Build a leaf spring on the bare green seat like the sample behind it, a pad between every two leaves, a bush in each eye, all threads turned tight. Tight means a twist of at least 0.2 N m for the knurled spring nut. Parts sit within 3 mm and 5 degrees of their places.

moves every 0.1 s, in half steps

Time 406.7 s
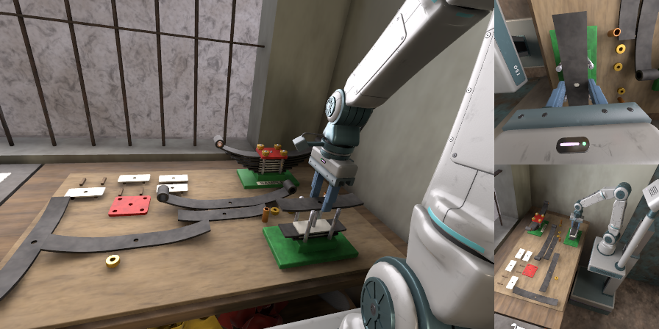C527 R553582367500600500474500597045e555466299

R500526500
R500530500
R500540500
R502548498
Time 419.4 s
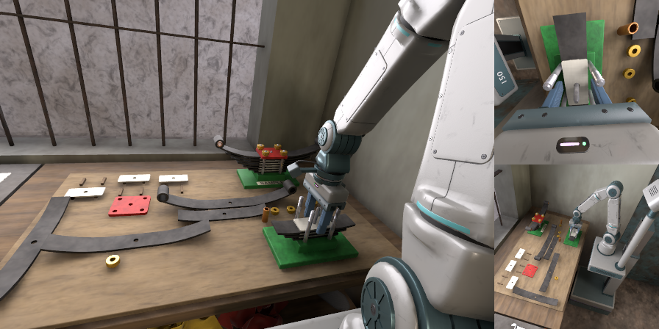C527 R553597367500600500474500597053e557469313

hold
hold
R500494500
R500478500
R500454500
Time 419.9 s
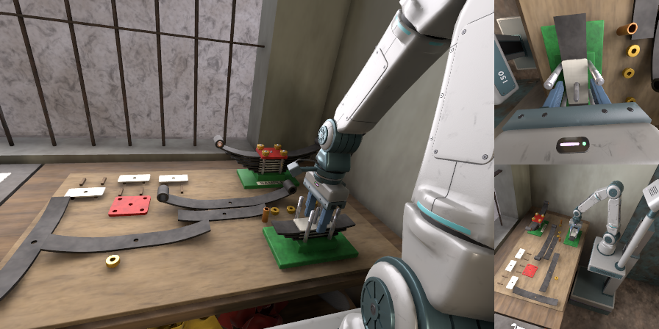C527 R553595367500600500475500597052e556468311

R500428500
R494408502
R479400506
R457416515
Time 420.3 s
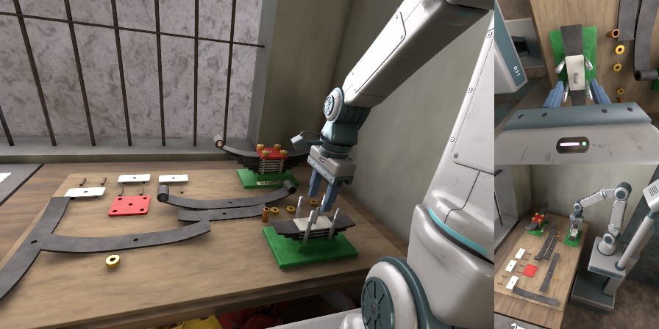C527 R551578368500600500474500597052e555466298

R430454526
R411496535
R405528536
R405546534500500502464
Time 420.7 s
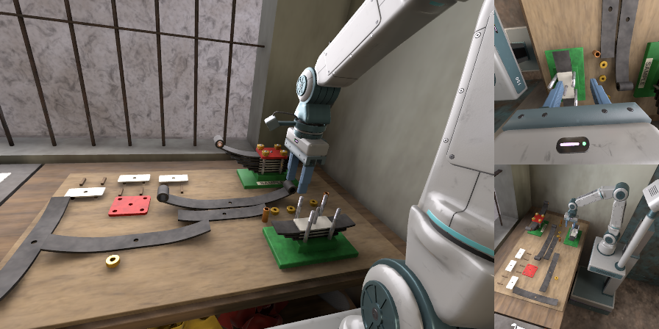C527 R535575374500600500475500597052e553466303

R407554533
R409556535
R409554535502502500500
R411554533
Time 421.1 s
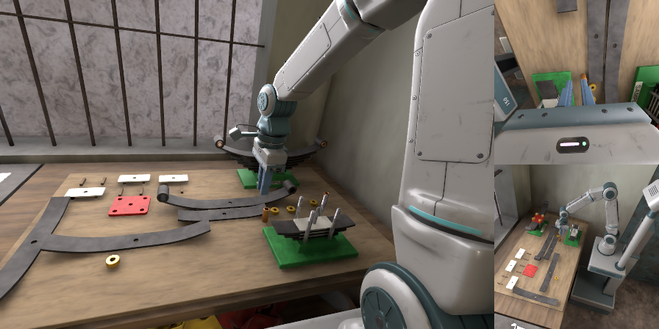C527 R517586381500600500475500597016e548471320

R411554533
R417558531
R428566526
R446572520
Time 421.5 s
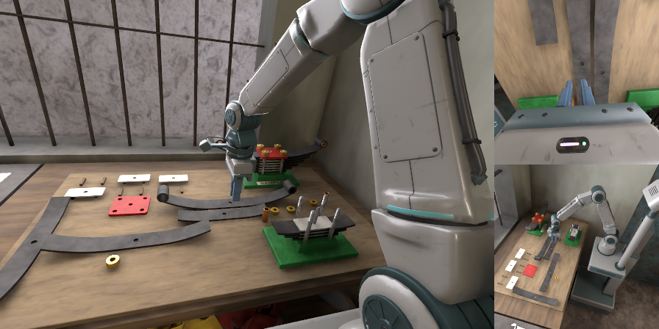C527 R500598388500600500475500597016e539480335

R467568511
R485556507
R496538504
R498522502
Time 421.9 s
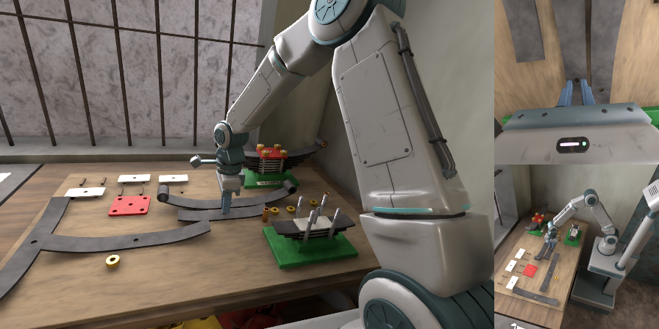C527 R495610390500600500475500597016e533487343

R500510498
R500502498500500500500
hold
hold
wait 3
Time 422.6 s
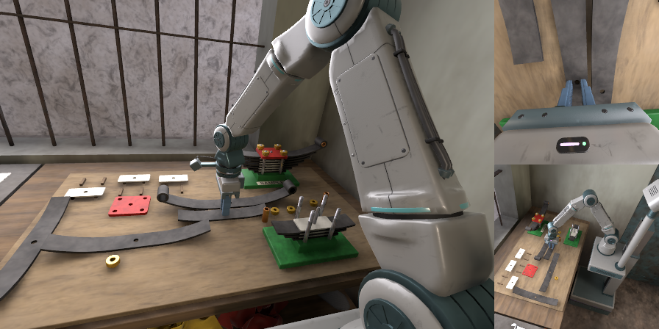C527 R495611390500600500475500597016e533487343

R500508502
R500518502
R502522500
R502516494
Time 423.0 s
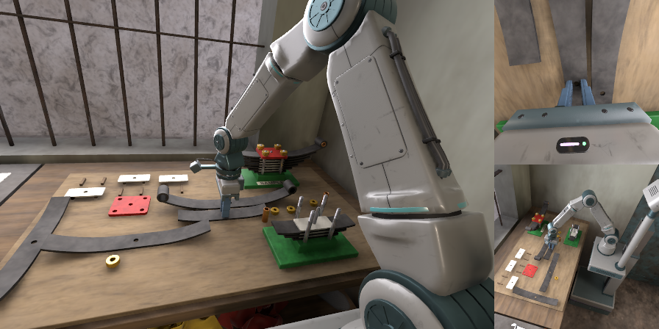C527 R495613390500600501475499597016e532488345

R503516490
R505514488
R505508488
R503502492
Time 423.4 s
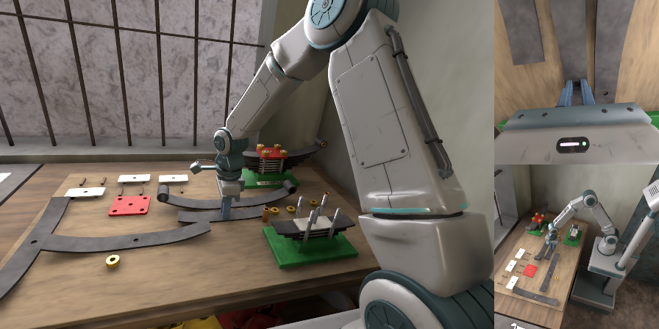C527 R495613389500600500475500597016e533488344

R500494498
R500486498500500500536
hold
R502494500
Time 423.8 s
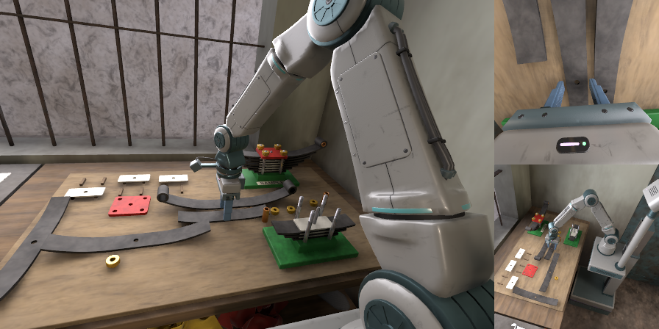C527 R495611388500600500475500597052e533487343

hold
hold
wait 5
R500508500
R500514500
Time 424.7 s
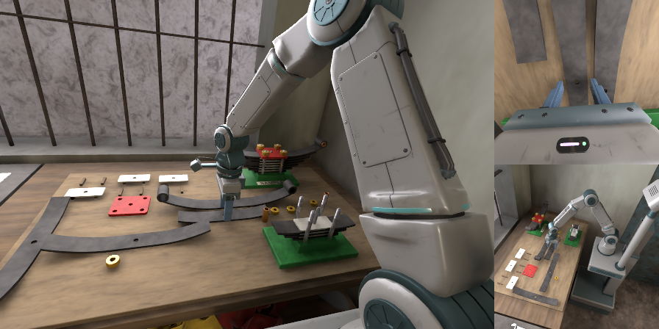C527 R496611388500600500475500597052e533487343

R500518500
R500514500
hold
hold
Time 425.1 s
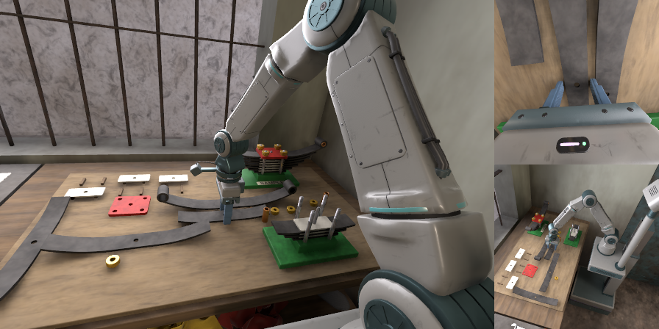C527 R495614388500600500475500597052e532488344

hold
R502500500500498500481
hold
hold
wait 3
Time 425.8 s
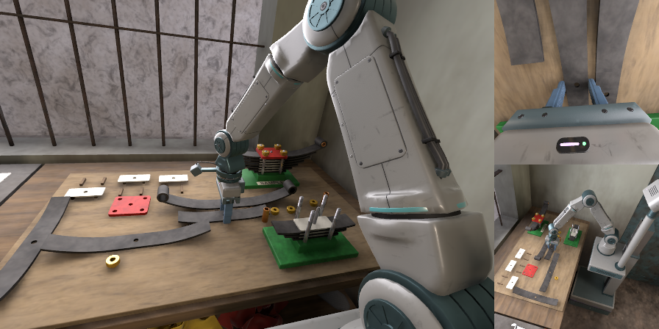C527 R496614388500600500475500597045e533488344

R500480500
R500456502
R502424504
R508398503
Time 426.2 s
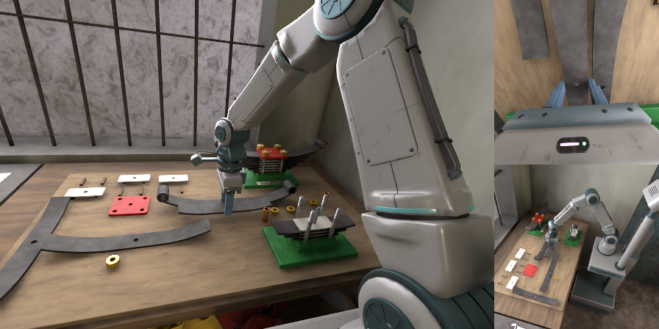C527 R496604389500600500475500597045e535485341

R524388496
R541392489
R564408481
R578422474
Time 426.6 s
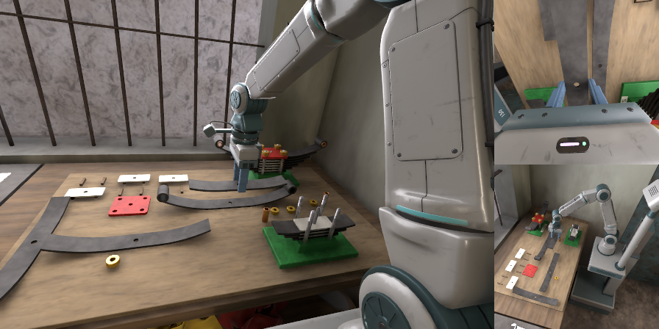C527 R506584386500600500474500597045e543475327

R593440467
R599452464
R601460462
R604462460
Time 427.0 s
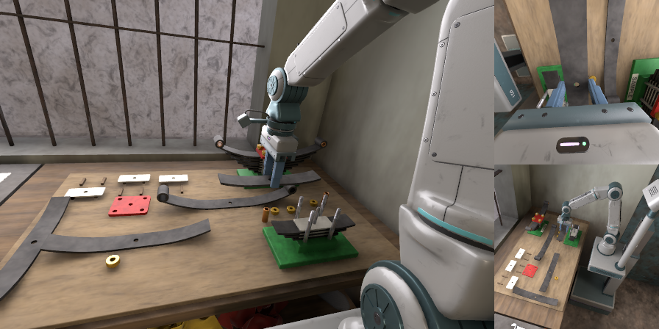C527 R525575378500600500474500597045e551468311

R604464460
R603466462
R599476464
R591492467
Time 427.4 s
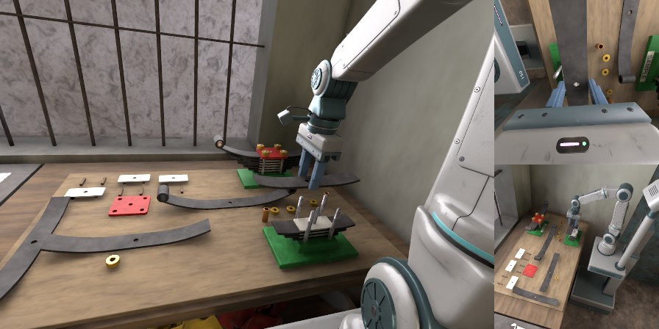C527 R546569370500600500475500597045e554465295

R566520475
R541540487
R518540495
R506528498
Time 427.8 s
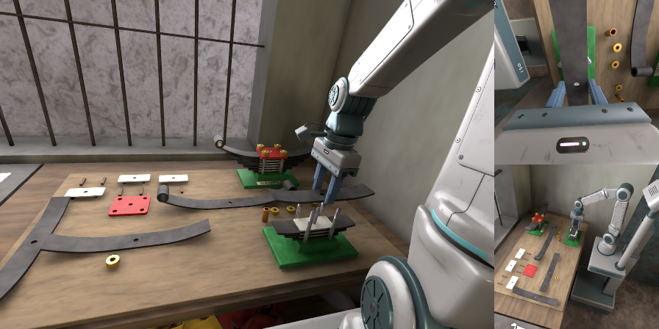C527 R553577367500600500475500597045e555465295

R500512498
hold
hold
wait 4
R500506500
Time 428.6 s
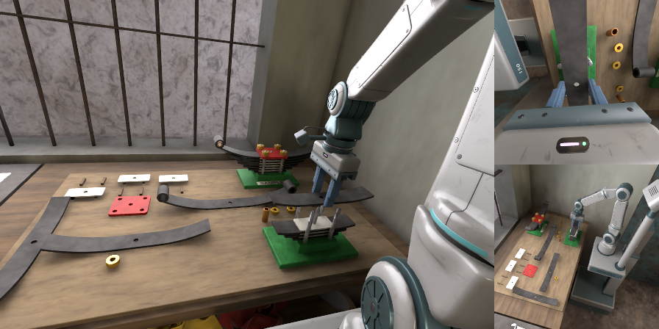C527 R553578367500600500475500597045e555466297

R500516500
R500524500
R500524500
R500524498
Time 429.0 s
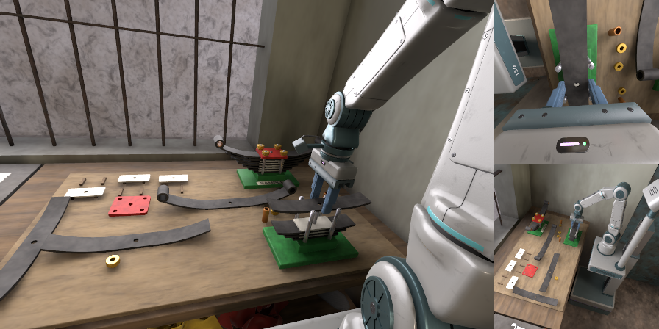C527 R553583367500600500475500597045e555466300

R500524498
R500532500
R500540500
R500540500
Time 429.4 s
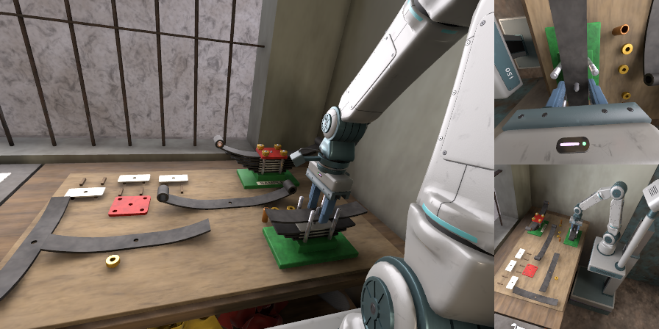C527 R553591367500600500475500597045e556467306

R500532500
R500522500
R500516500
R500506500
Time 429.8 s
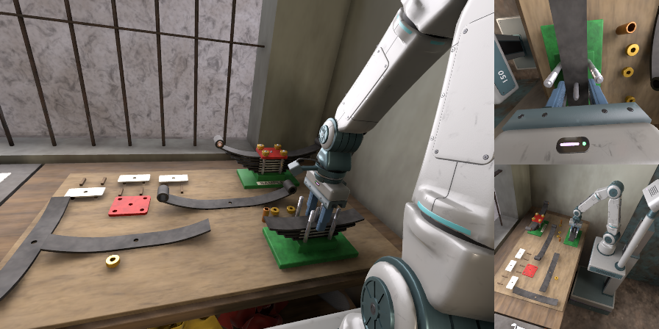C527 R553596367500600500475500597045e557468312

hold
hold
R500502500500500500510
R500502500500500500508
hold
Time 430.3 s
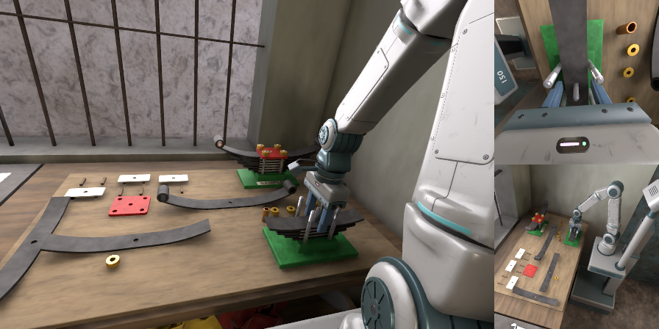C527 R553596367500600500475500597053e557468312

hold
R500490498
R500470498
R500442500
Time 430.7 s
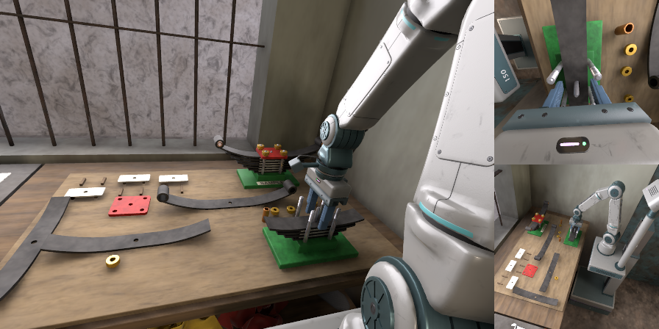C527 R553592367500600500475500597053e556468310

R500416500
R492404503500500502500
R477402512
R454428526
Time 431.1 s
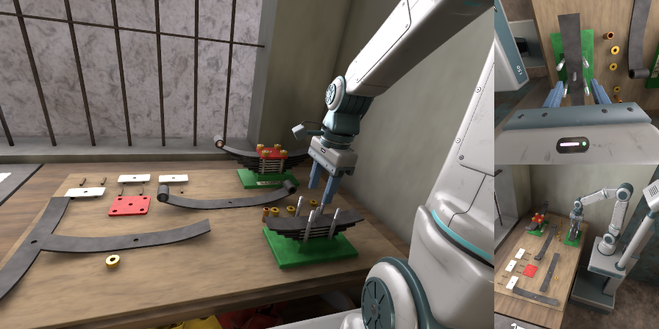C527 R550573369499600501475499597053e554465296

R426472542498500502500
R407506553498500504500
R401520558
R401518558500500504504
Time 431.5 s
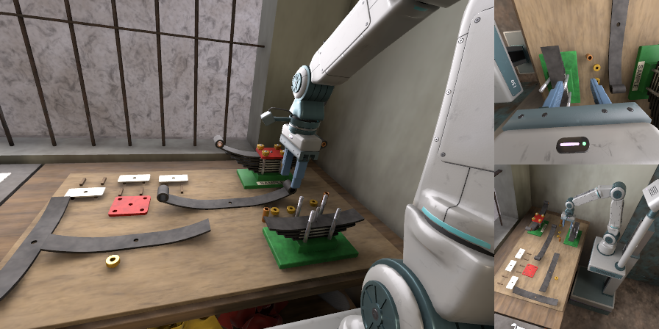C527 R532574380498600499475500597053e553467306

R401518556500500504500
R403518556500500504500
R403520556500500504500
R401518556500500506500
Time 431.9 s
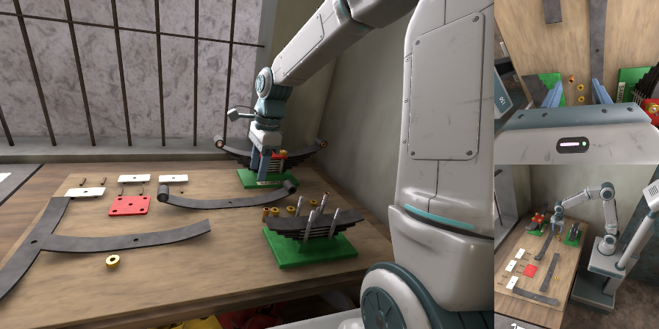C527 R512578392495600498475500597057e549472322

R401518556
R403518556500500504500
R403518556500500504500
R403518556500500504500
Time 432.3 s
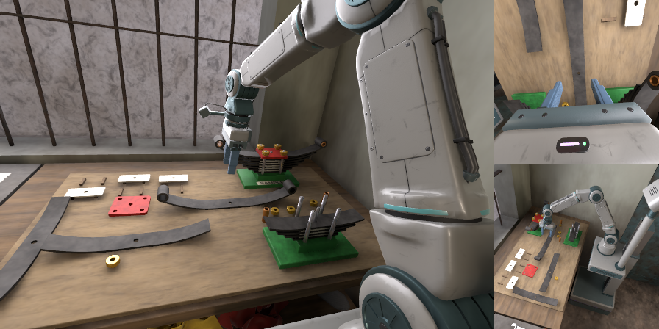C527 R493581404493600498475500597057e541481337

R401518556500500504500
R401518556500500504500
R403518556500500504500
R403518556500500504500
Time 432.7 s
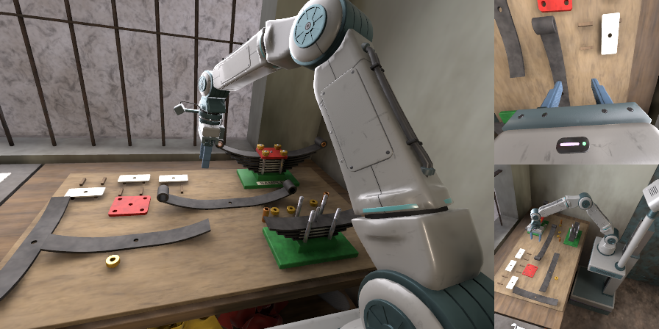C527 R473585416491599497474501597057e530494350

R403518556500500506500
R403524556
R405530557502502504500
R416546549502502504500
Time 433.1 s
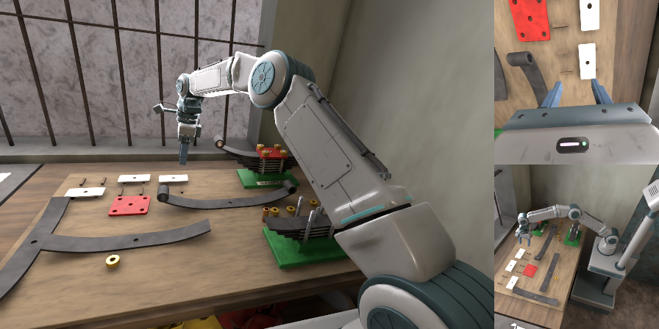C527 R453591427488599496475500597057e516514360

R435564539
R460574525
R479570514
R492556505500500502500
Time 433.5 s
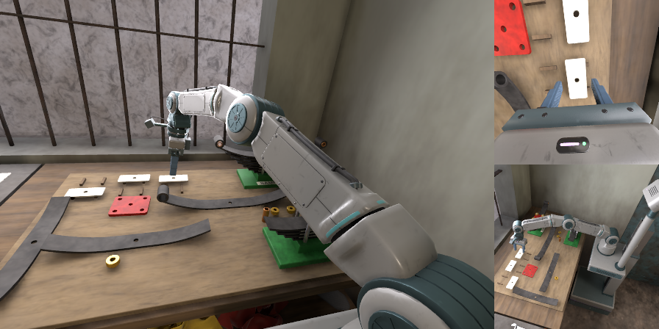C527 R446605432487599497475500597057e507534364

R498538502
R500522500
hold
hold
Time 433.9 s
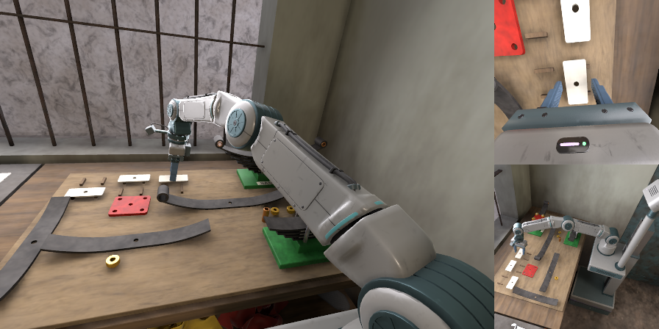C527 R446609432487599496475500597057e506537365

hold
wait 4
R502506500
R502512500
R502516500
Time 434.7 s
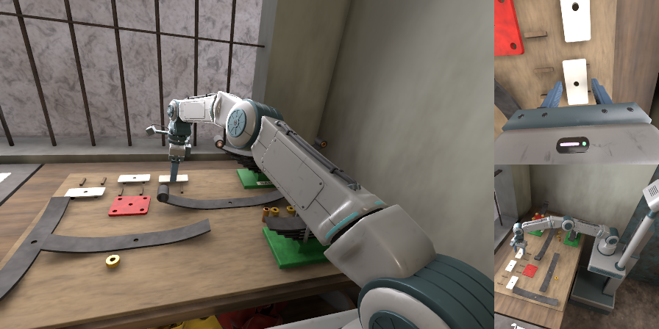C527 R446610432487599496475500597057e507537365

R500512500
R500506500
hold
R500500500500500500484
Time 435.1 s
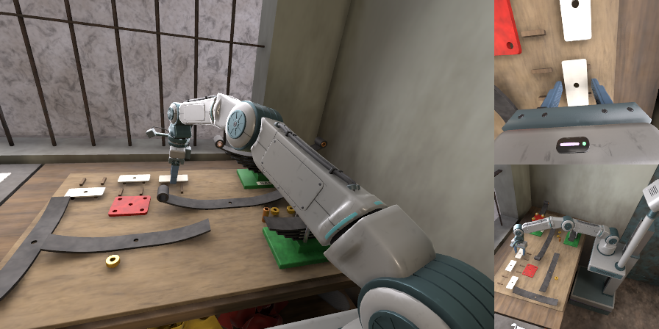C527 R446612432487599496475500597057e507537365

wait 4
R500500500500500500496
hold
hold
R502478500
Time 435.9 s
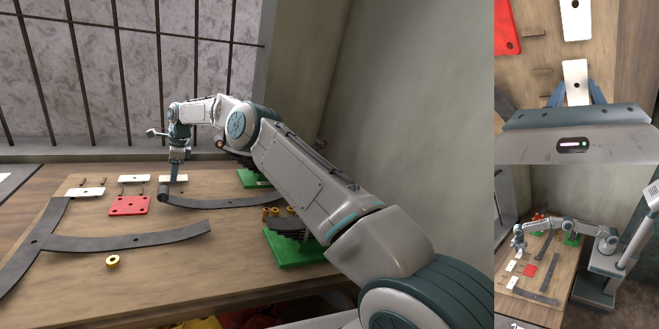C527 R446612432487599496475500597044e506537365

R502454498
R506422496
R517406489
R542412477
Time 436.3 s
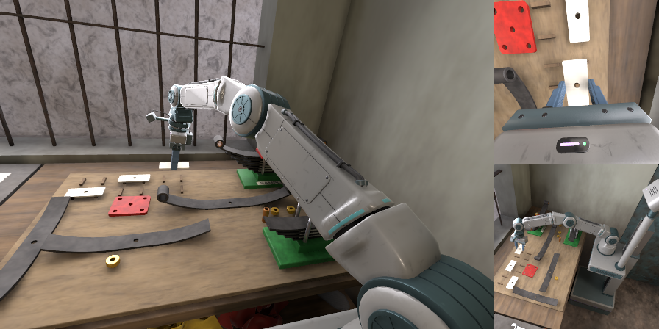C527 R448596431487599496475500597044e508529364

R569432459
R591456447500498500500
R599472442
R603482440
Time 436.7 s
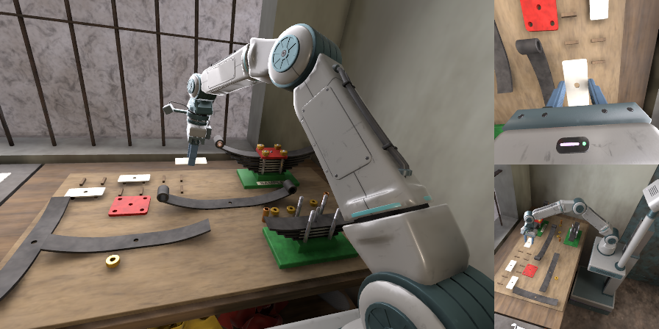C527 R466588420486599497475499597044e523504357

R603482440
R603480440
R603480438
R601482440
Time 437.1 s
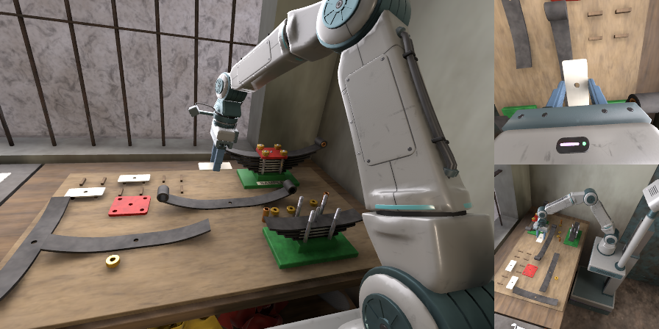C527 R487584407486599497475499597044e538487345

R601482440
R601480440
R603480440
R601480442
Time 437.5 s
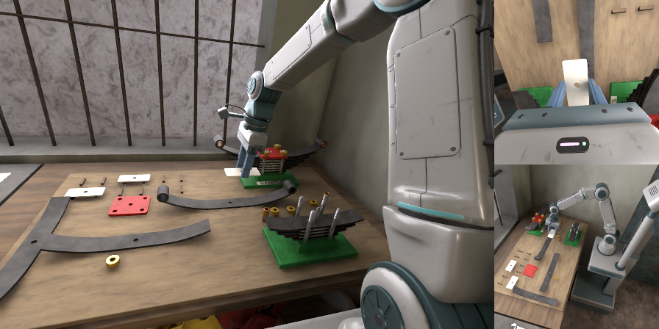C527 R507580395486599497474499597044e549476331

R601480442
R601480442
R601480440
R601480442
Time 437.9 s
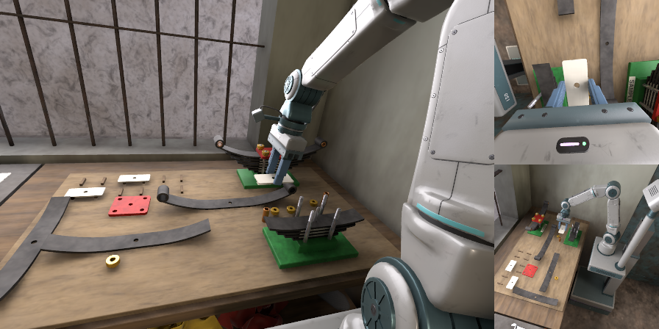C527 R528575382486599497474500597044e555469315

R601480442
R599482444
R595486445
R578502456
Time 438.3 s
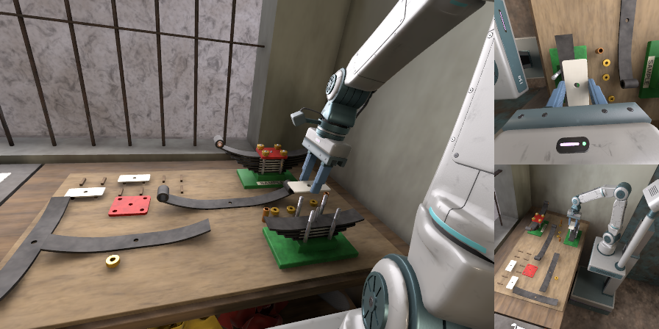C527 R547572370486599497474500597044e556466299

R555522468
R529532484
R513528493
R504516498
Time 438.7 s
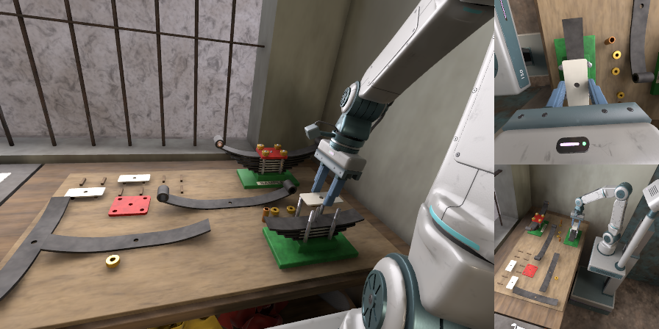C527 R553578367486599496474500597044e556466299

R500506500
hold
hold
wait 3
R500510500
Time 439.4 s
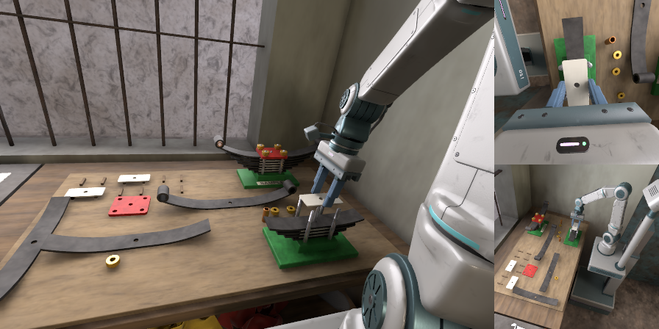C527 R553578367486599496474500597044e556466299

R502518500500502500500
R502524500
R500524500
R500524500
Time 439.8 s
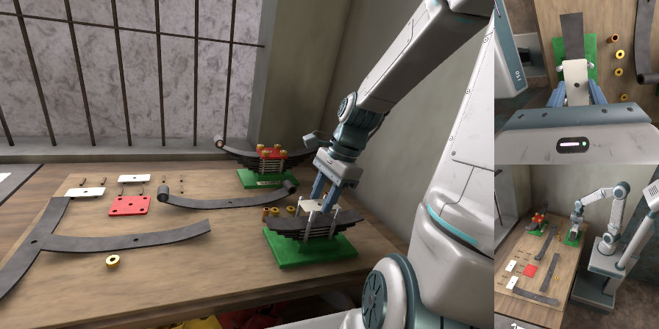C527 R553583367486599496475500597044e557466302

R500526500
R500532500
R500538500
R500536500
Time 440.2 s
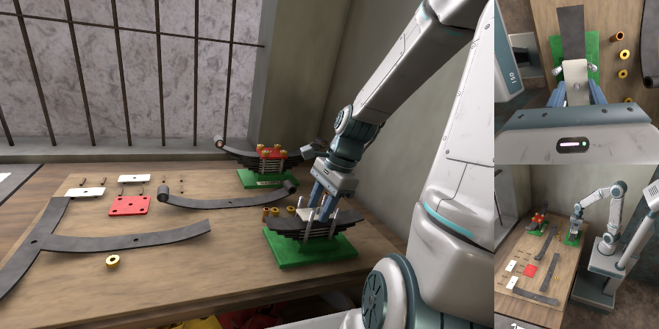C527 R553590367486599496475500597044e559467307

R500532502
R500524500
R500516500
R502508500
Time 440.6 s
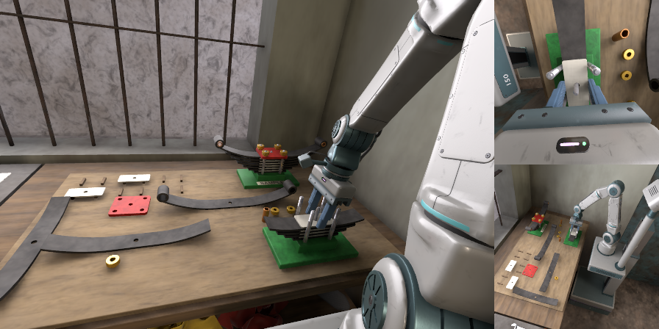C527 R553594367486599496475500597044e560469312

hold
R500502500
hold
hold
R500500500
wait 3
R500500500500500500510
R500500500500500500508
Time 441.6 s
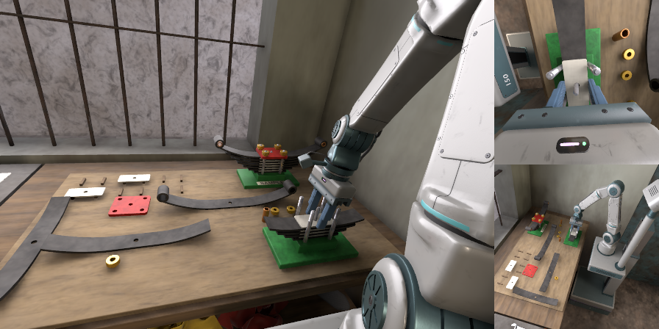C527 R553594367486599496475500597046e560469312

hold
hold
R500492500
R500474500
